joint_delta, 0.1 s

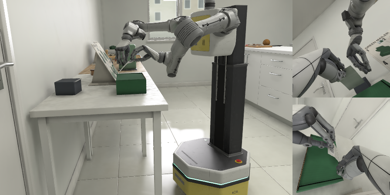R joints 76 55 -77 121 56 -56 52, 619 -58 945, 0 0 -100, 76 65 0, 0, tips 18 44 134, 25 55 136, 7 54 135, -11 55 131. L joints 74 42 -113 121 -43 -98 122, 590 29 978, 88 -23 -42, -41 10 -91, 0, tips 18 -45 133, 25 -56 135, 6 -57 135, -11 -52 130. Torso joints 671. Base. Camera 1018 1391 1096, -34 -91 -24, -94 35 -3

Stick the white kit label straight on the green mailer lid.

R501482498489493496506500t500504499i499497499m500499499r500500500 L486485483476486493516500t497488495i498509496m500505497r500501499 B500500500
